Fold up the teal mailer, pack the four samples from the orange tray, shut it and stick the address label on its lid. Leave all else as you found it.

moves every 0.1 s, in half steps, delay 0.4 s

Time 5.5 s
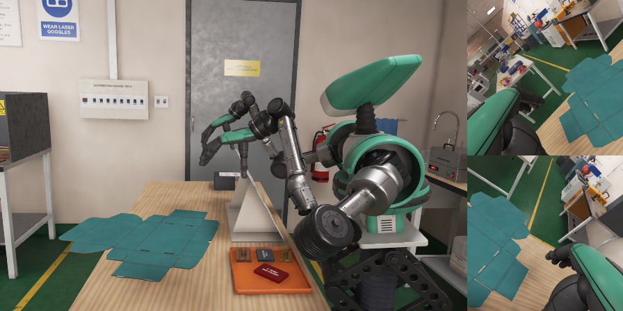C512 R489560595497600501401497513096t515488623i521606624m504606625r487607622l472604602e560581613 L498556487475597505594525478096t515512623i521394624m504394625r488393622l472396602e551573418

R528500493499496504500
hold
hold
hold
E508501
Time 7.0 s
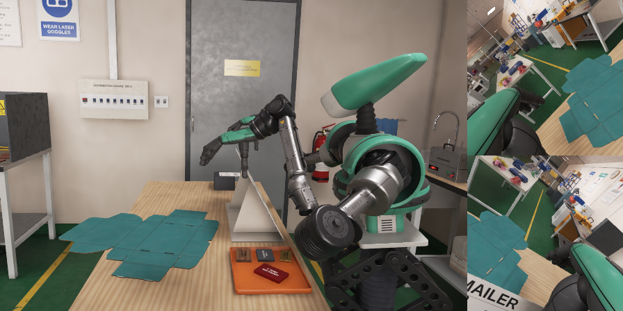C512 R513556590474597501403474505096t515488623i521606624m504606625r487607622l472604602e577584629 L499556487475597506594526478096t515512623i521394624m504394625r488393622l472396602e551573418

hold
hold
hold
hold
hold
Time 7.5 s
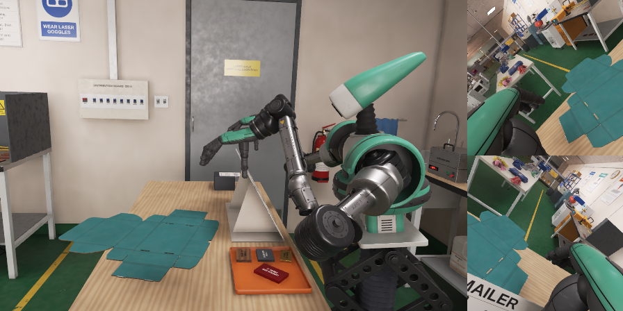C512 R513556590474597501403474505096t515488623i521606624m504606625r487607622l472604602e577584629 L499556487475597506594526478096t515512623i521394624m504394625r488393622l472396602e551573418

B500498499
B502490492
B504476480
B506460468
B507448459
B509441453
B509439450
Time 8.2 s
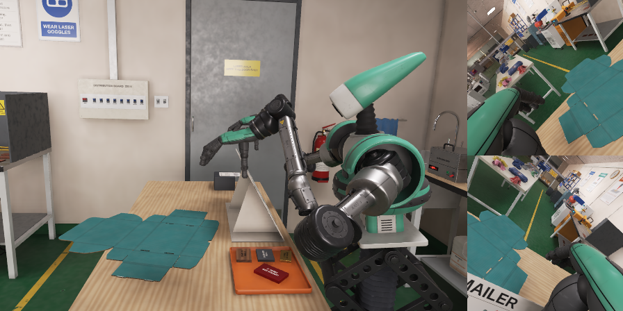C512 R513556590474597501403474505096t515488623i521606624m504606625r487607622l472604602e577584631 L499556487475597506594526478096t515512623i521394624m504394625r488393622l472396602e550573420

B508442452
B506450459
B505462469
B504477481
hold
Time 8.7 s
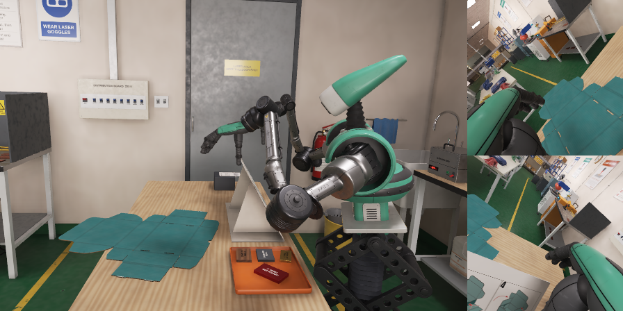C512 R525556632475597505405474519096t515488623i521606624m504606625r487607622l472604602e594584662 L496556533476597509590526465096t515512623i521394624m504394625r488393622l472396602e538573457

B501498498
B500498499
B501497498
B501496497
B501495496
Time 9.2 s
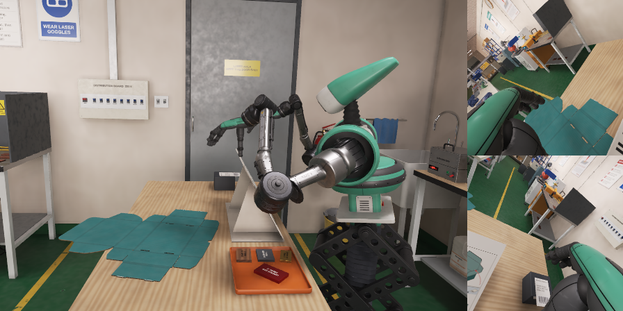C512 R537556658475597506407474528096t515488623i521606624m504606625r487607622l472604602e608584680 L498556562477597511586526456096t515512623i521394624m504394625r488393622l472396602e532573482

B501494495
B501493495
B501492494
B501491493
B502491492
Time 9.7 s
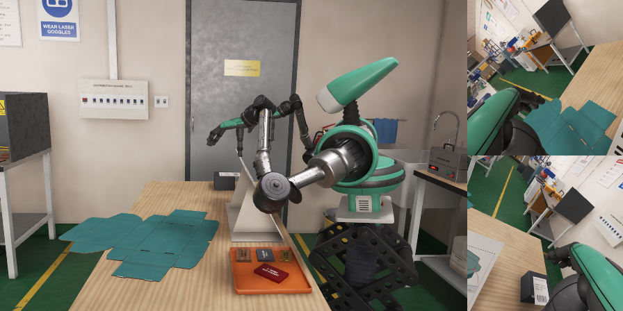C512 R537556660475597507408474529096t515488623i521606624m504606625r487607622l472604602e609584682 L498556564477597512586526455096t515512623i521394624m504394625r488393622l472396602e532573484

B502490492
B502490492
B502489491
B502489491
B502488491
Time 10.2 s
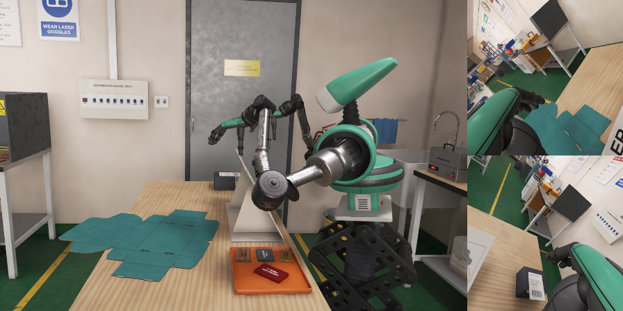C512 R541556665476597508408474531096t515488623i521606624m504606625r487607622l472604602e612584687 L499556570477597512585526454096t515512623i521394624m504394625r488393622l472396602e531573490

B502489491
B502489490
B502489490
B502489491
B502489492
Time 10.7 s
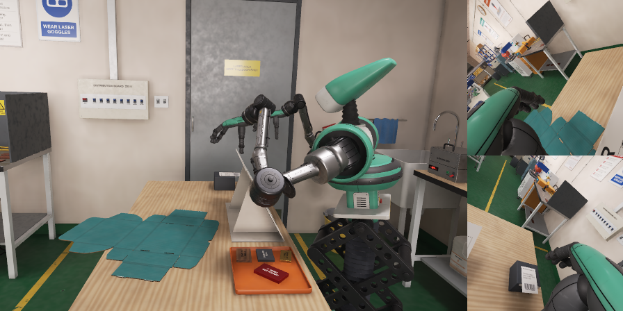C512 R545556673476597509409474533096t515488623i521606624m504606625r487607622l472604602e617584692 L500556580478597513583526451096t515512623i521394624m504394625r488393622l472396602e530573498

B502490492
B501490492
B501491492
B501491493
B502493494
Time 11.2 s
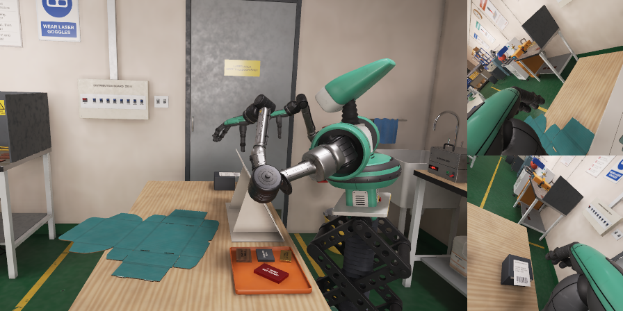C512 R549556681476597509410474536096t515488623i521606624m504606625r487607622l472604602e622584698 L502556588478597513582526449096t515512623i521394624m504394625r488393622l472396602e529573507

B501494495
B501495496
B501495497
B501496497
hold
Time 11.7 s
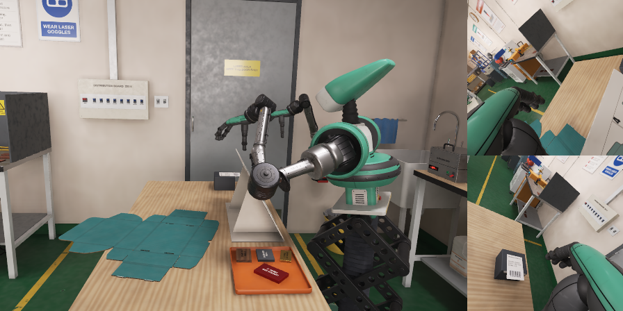C512 R554556688476597510411474539096t515488623i521606624m504606625r487607622l472604602e627584702 L504556597478597514580526446096t515512623i521394624m504394625r488393622l472396602e528573514

hold
hold
B500499499
hold
B500498499
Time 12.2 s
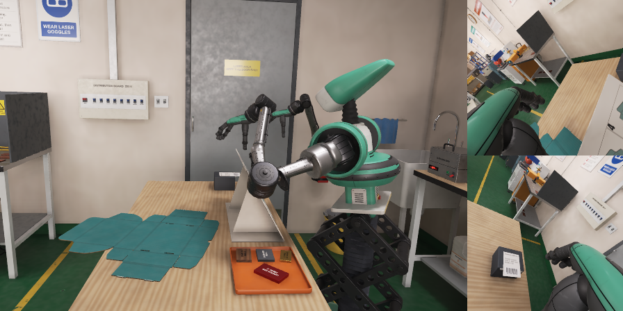C512 R555556691477597510412474540096t515488623i521606624m504606625r487607622l472604602e629584704 L505556600479597514580526445096t515512623i521394624m504394625r488393622l472396602e528573517

hold
B501498498
B501498498
B501497498
B500497498
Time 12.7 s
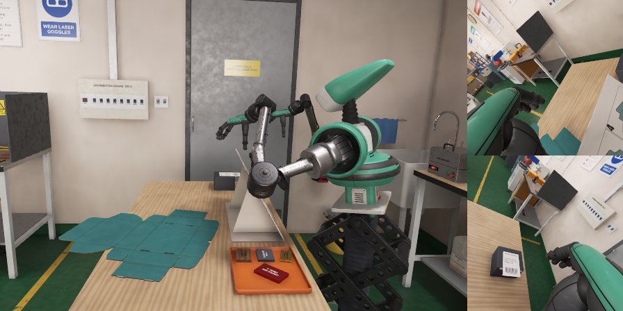C512 R556556691477597510412474540096t515488623i521606624m504606625r487607622l472604602e629584705 L505556601479597514580526445096t515512623i521394624m504394625r488393622l472396602e528573518

B500497497
B500496497
B501496497
B501496496
B501496496
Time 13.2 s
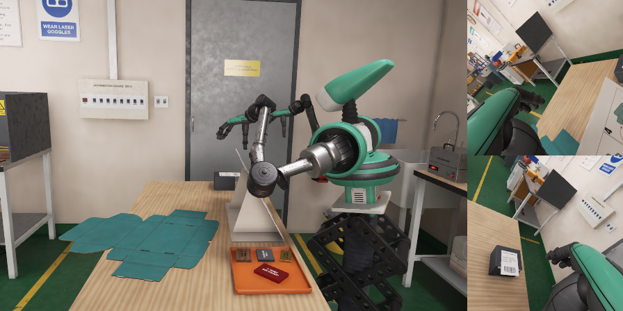C512 R557556693477597510412474540096t515488623i521606624m504606625r487607622l472604602e630584706 L505556603479597515579526445096t515512623i521394624m504394625r488393622l472396602e528573520

B501495496
B501495496
B501495496
B501495496
B501494496
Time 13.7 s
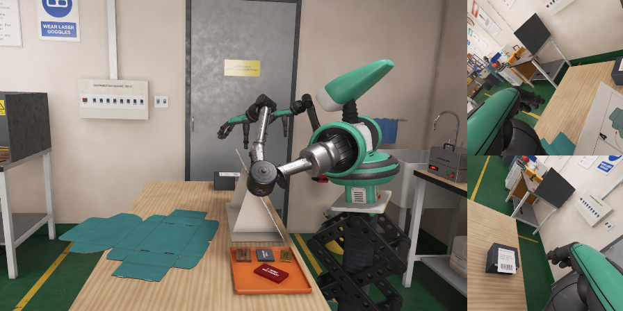C512 R559556696477597511413474541096t515488623i521606624m504606625r487607622l472604602e633584708 L506556606479597515579526444096t515512623i521394624m504394625r488393622l472396602e528573523

B501494495
B501494495
B501494495
B501494495
B501494495
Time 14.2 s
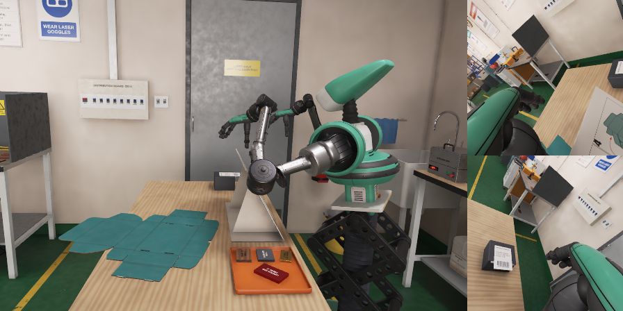C512 R561556699477597511413474543096t515488623i521606624m504606625r487607622l472604602e635584710 L507556610479597515578526443096t515512623i521394624m504394625r488393622l472396602e528573527

B501495495
B501494496
B501494496
B501494496
B501495495
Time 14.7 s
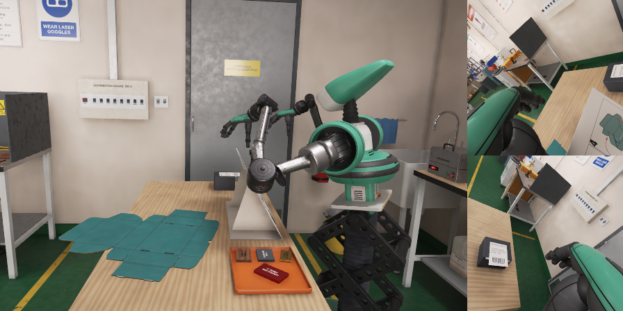C512 R564556703477597512414474544096t515488623i521606624m504606625r487607622l472604602e638584713 L509556615479597515577526441096t515512623i521394624m504394625r488393622l472396602e528573531

B501495495
B501495496
B501495496
B501495496
B501495496
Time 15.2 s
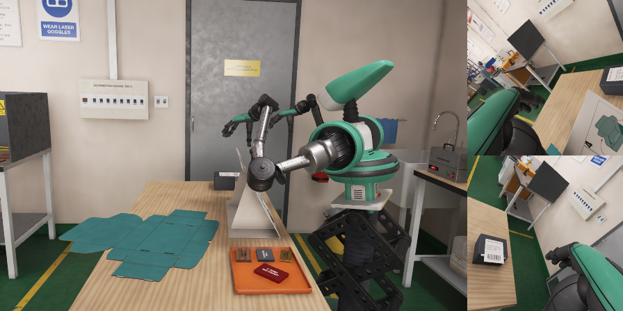C512 R567556707477597512415474545096t515488623i521606624m504606625r487607622l472604602e641584716 L510556620480597516576526440096t515512623i521394624m504394625r488393622l472396602e528573536

B501496497
B501496497
B500496497
B500496497
B500497497
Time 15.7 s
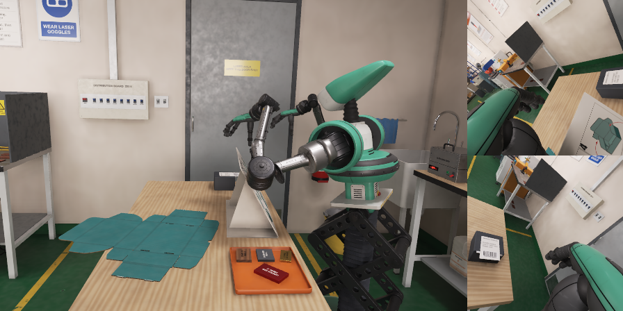C512 R569556710477597512415474547096t515488623i521606624m504606625r487607622l472604602e644584718 L511556624480597516575526439096t515512623i521394624m504394625r488393622l472396602e528573540

B501498498
B501498498
hold
B500498498
hold
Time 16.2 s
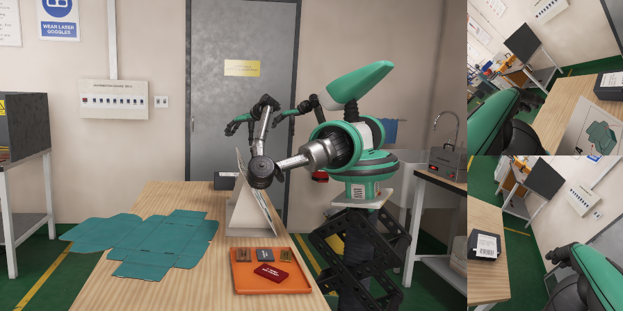C512 R572556713478597512416474548096t515488623i521606624m504606625r487607622l472604602e646584720 L513556627480597516574526438096t515512623i521394624m504394625r488393622l472396602e528573542

hold
hold
B501494496
B503482486
B506466473
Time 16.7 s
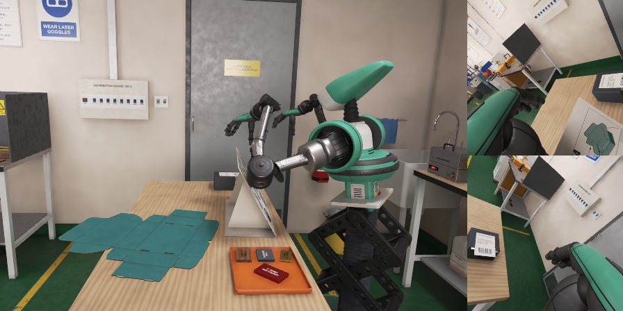C512 R572556714478597513416474548096t515488623i521606624m504606625r487607622l472604602e647584720 L513556629480597516574526438096t515512623i521394624m504394625r488393622l472396602e528573544

B507453462
R507504516499500501500 B508446456
B507447457
B507456464
B504471476
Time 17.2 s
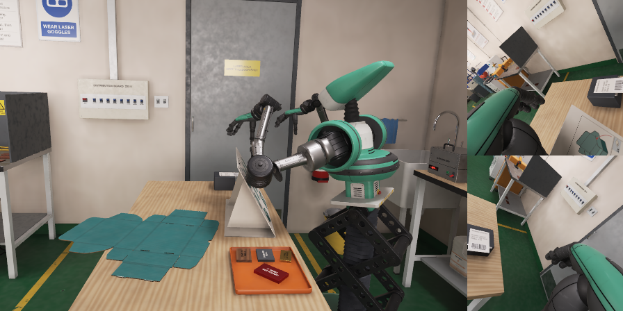C512 R578555720479597514418474551096t515488623i521606624m504606625r487607622l472604602e654584726 L516556637481597518572526435096t515512623i521394624m504394625r488393622l472396602e529573554

B502487489
hold
hold
hold
hold
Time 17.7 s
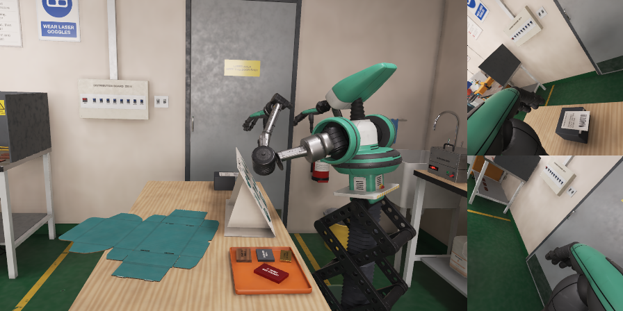C512 R607556751479597516425474561096t515488623i521606624m504606625r487607622l472604602e681584743 L535556676483597519563526426096t515512623i521394624m504394625r488393622l472396602e535573589

hold
hold
hold
hold
hold
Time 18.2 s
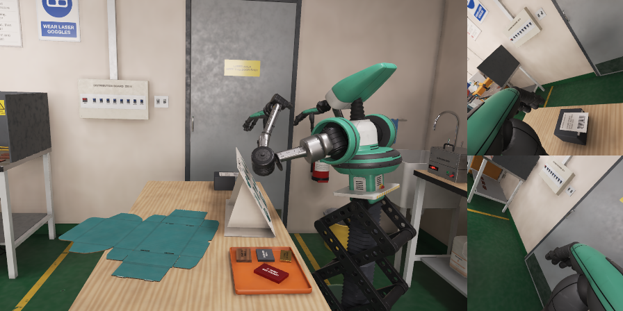C512 R607556750480597516426474562096t515488623i521606624m504606625r487607622l472604602e682584744 L534556676483597520562526426096t515512623i521394624m504394625r488393622l472396602e535573590

hold
B502496501
B506487505
B512475510
B518463514
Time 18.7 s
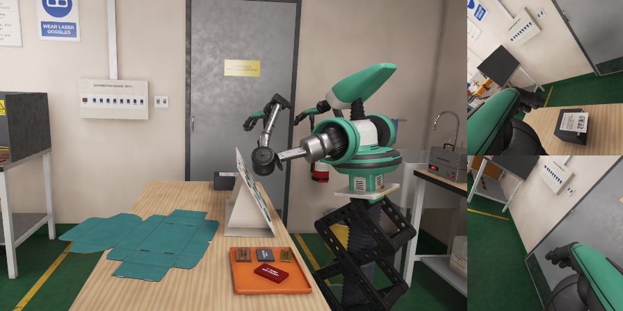C512 R607556750480597516425474561096t515488623i521606624m504606625r487607622l472604602e682584744 L534556676483597520562526426096t515512623i521394624m504394625r488393622l472396602e535573590

B523453518
B527446521
B529441523
B530439524
B530439524
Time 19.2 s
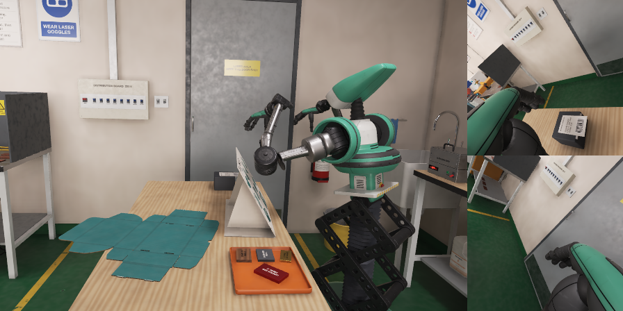C512 R607556757480597516424474560096t515488623i521606624m504606625r487607622l472604602e682584754 L536556681483597520564526428096t515512623i521394624m504394625r488393622l472396602e539573596

B529442522
B526447520
B521456517
B516467513
B510479508
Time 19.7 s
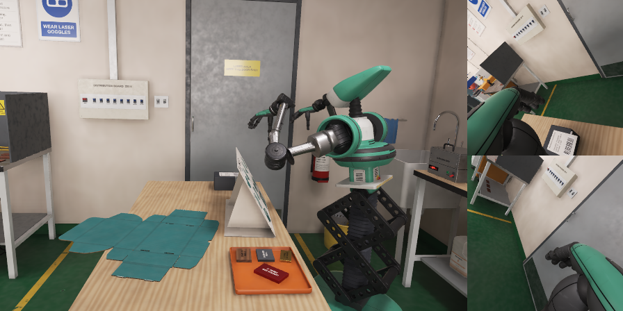C512 R607556785478597514420474554096t515488623i521606624m504606625r487607622l472604602e682584786 L542556704481597518570526433096t515512623i521394624m504394625r488393622l472396602e552573618

B505490504
B504493504
B509489509
B515481516
B521474521
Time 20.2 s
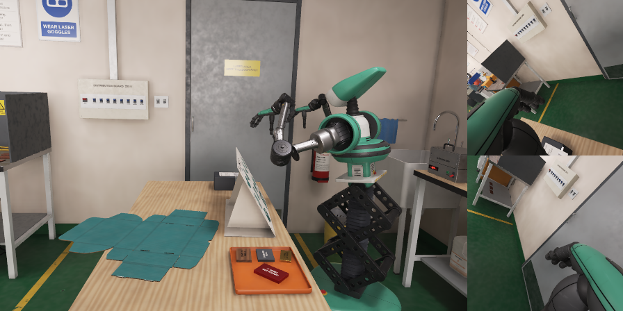C512 R606556804478597513417474550096t515488623i521606624m504606625r487607622l472604602e680584809 L545556720480597516573525437096t515512623i521394624m504394625r488393622l472396602e559573634

B526467527
B532461532
B536457537
B540452541
B542449544
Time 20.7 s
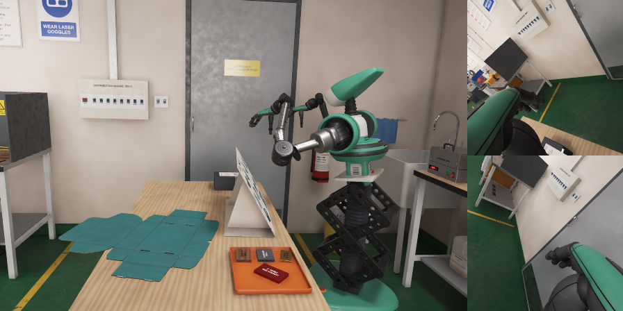C512 R601556809477597512415474546096t515488623i521606624m504606625r487607622l472604602e675584819 L544556723480597516576526440096t515512623i521394624m504394625r488393622l472396602e561573639

B544446545
B545446546
B545445546
B544447545
B542449543
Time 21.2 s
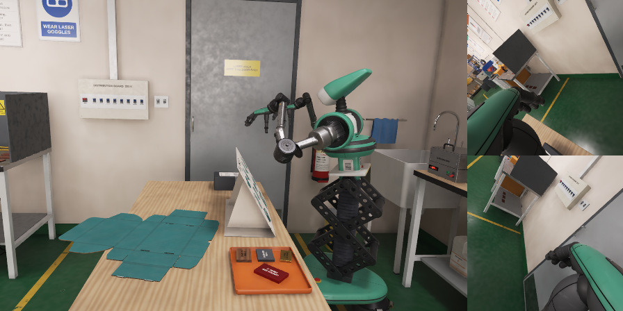C512 R583556828476597509410474534096t515488623i521606624m504606625r487607622l472604602e656584847 L538556735478597513583526450096t515512623i521394624m504394625r488393622l472396602e566573654

B539453540
B535457536
B530463531
B525469526
B519476520
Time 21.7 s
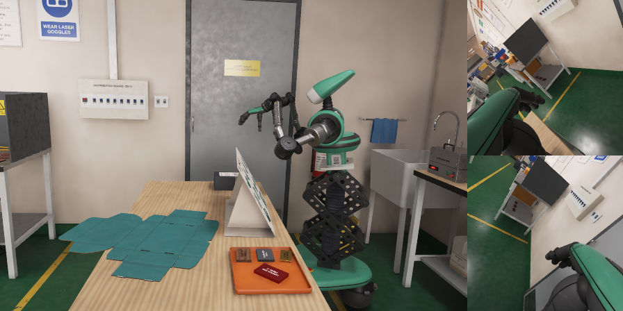C512 R559556848475597505405474520096t515488623i521606624m504606625r487607622l472604602e628584877 L529556749476597509590526464096t515512623i521394624m504394625r488393622l472396602e570573673

B513484513
B506492507
B503496504
B505495507
B510490513
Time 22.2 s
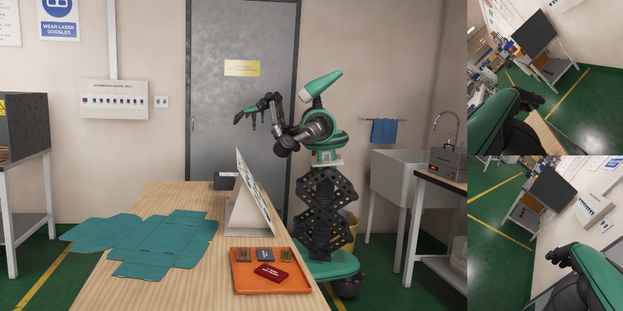C512 R541556859474597502404474510096t515488623i521606624m504606625r487607622l472604602e607584895 L521556757475597507593526473096t515512623i521394624m504394625r488393622l472396602e570573685

B515485520
B519480526
B524475532
B528471538
B532468544
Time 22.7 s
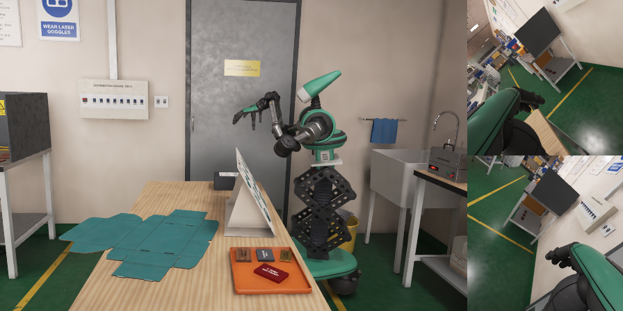C512 R538555858474597502404474507096t515488623i521606624m504606625r487607622l472604602e601584898 L521556756475597507593526476096t515512623i521394624m504394625r488393622l472396602e570573687

B536465548
B540461552
B542458556
B544457559
B546455561
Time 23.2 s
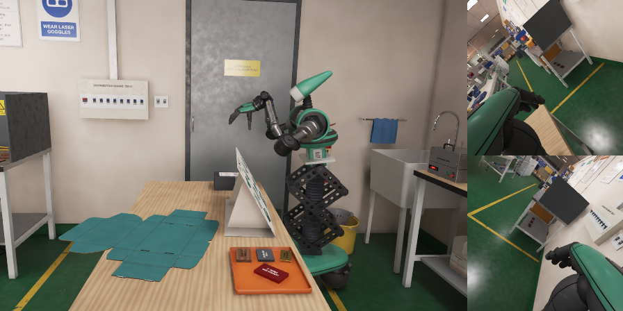C512 R518556861474597499404474496096t515488623i521606624m504606625r487607622l472604602e578584906 L514556757474597503596526487096t515512623i521394624m504394625r488393622l472396602e572573694

B548454562
B548454563
B548455562
B546455562
B545456560
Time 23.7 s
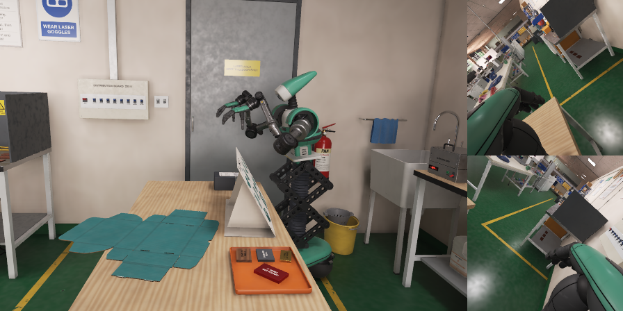C512 R488556858475597494406474477096t515488623i521606624m504606625r487607622l472604602e537584914 L504556755474597498596526506096t515512623i521394624m504394625r488393622l472396602e573573704

B543457558
B541460554
B538462551
B535466546
B531469542
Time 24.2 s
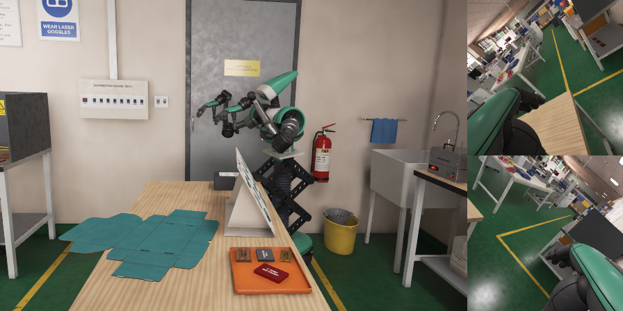C512 R458556849477597489412474459096t515488623i521606624m504606625r487607622l472604602e491584913 L493556751475597493593526525096t515512623i521394624m504394625r488393622l472396602e572573716

B527473536
B522477530
B517482523
B512487517
B508492511
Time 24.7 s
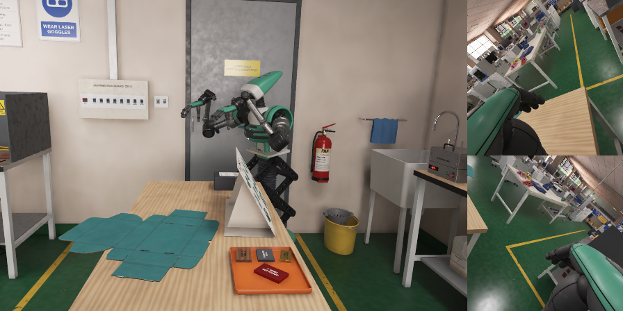C512 R431556835479597485422474443096t515488623i521606624m504606625r487607622l472604602e456584905 L484556746477597489587526542096t515512623i521394624m504394625r488393622l472396602e569573725

B504496505
B503495505
B504490510
B508484517
B512477524
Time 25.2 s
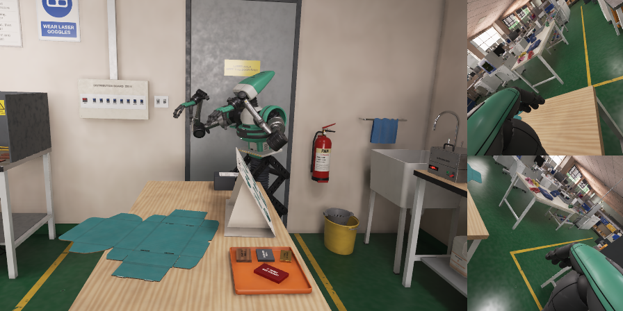C512 R421556827481597483427474437096t515488623i521606624m504606625r487607622l472604602e440584900 L481556743478597487583526549096t515512623i521394624m504394625r488393622l472396602e567573729

B516471531
B518465538
B521460544
B525454550
B528449555
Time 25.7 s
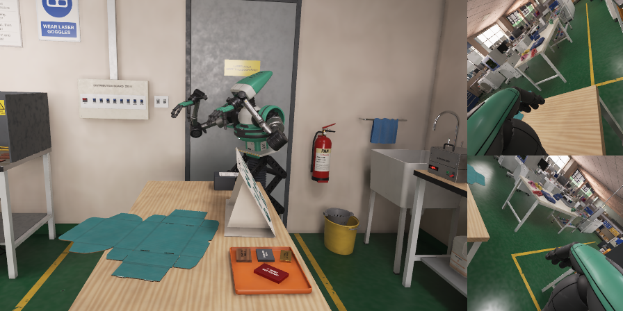C512 R417556825481597482430474434096t515488623i521606624m504606625r487607622l472604602e432584898 L481556743478597486581526553096t515512623i521394624m504394625r488393622l472396602e566573733

B530445559
B533441563
B535438567
B537435570
B537434572
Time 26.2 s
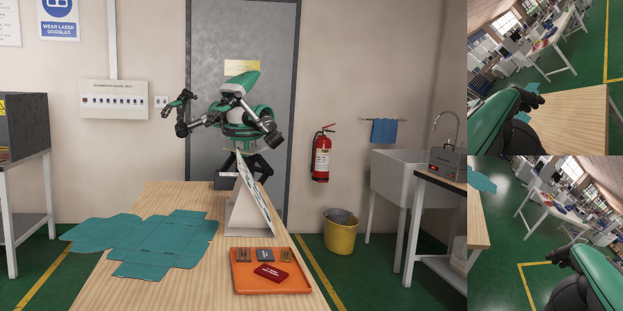C512 R403556816483597480439474425096t515488623i521606624m504606625r487607622l472604602e404584889 L478556744480597483573526563096t515512623i521394624m504394625r488393622l472396602e563573747

B539432574
B539432575
B539432575
B538433574
B538433573
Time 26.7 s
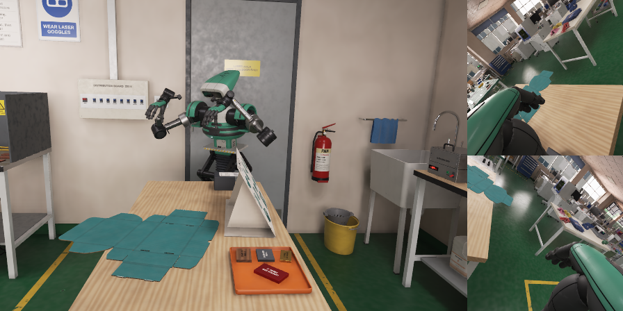C512 R380556794489597476460474412096t515488623i521606624m504606625r487607622l472604602e367584868 L471556743485597479555526580096t515512623i521394624m504394625r488393622l472396602e554573766

B537434571
B536437568
B534440564
B531444561
B528448557
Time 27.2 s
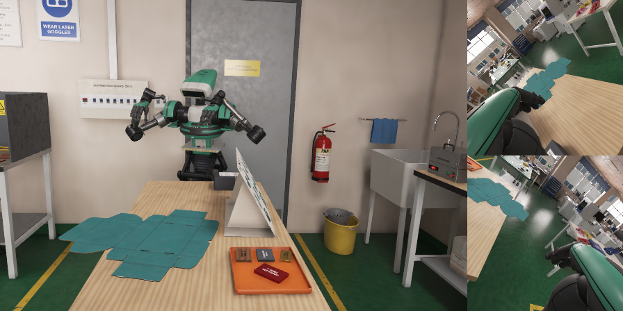C512 R364556767496597474484474405096t515488623i521606624m504606625r487607622l472604602e332584834 L465556741492597476532526591096t515512623i521394624m504394625r488393622l472396602e539573785

B526453552
B523457545
B520463540
B517468534
B514475527
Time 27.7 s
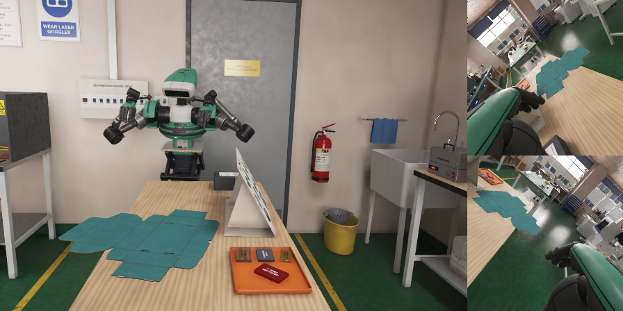C512 R356556741502597474506474404096t515488623i521606624m504606625r487607622l472604602e310584800 L460556738497597475512526596096t515512623i521394624m504394625r488393622l472396602e523573797

B509481520
B506488513
B503493506
B501496504
B501492506
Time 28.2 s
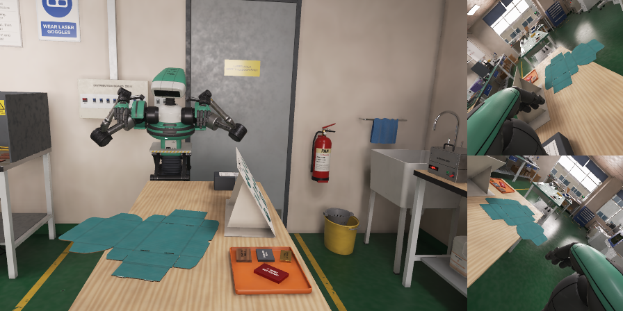C512 R354556724505597475518474405096t515488623i521606624m504606625r487607622l472604602e301584777 L457556735501597474499526597096t515512623i521394624m504394625r488393622l472396602e512573802

B502485512
B503478517
B504472523
B506465529
B507458534
